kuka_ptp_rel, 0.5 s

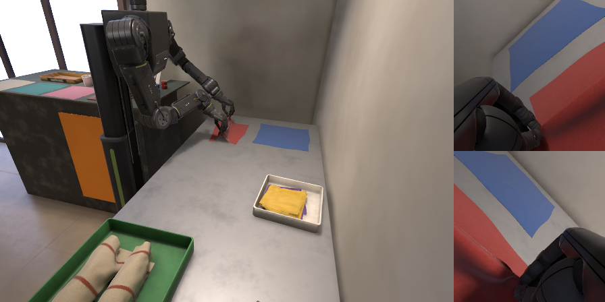R joints 7 -5 -62 89 -37 -81 70, 379 101 855, 12 -2 -99, 99 -12 12, 0, tips 13 33 103, 14 46 105, 3 43 105, -11 38 102, -23 40 92. L joints -9 64 -34 111 5 -33 60, 405 316 858, 12 -2 -99, -99 12 -12, 0, tips 13 -38 102, 16 -48 105, 3 -46 104, -11 -42 102, -23 -44 92. Torso joints 852. Base. Camera 438 -1103 1383, -2 88 -48, 100 4 3

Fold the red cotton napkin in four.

R: PTP_REL {A1 -0.95, A2 1.62, A3 -0.41, A4 4.64, A5 -3.69, A6 -0.39, A7 -1.11}
L: PTP_REL {A1 -3.70, A2 0.52, A3 4.18, A4 3.46, A5 -4.88, A6 0.53, A7 3.13}
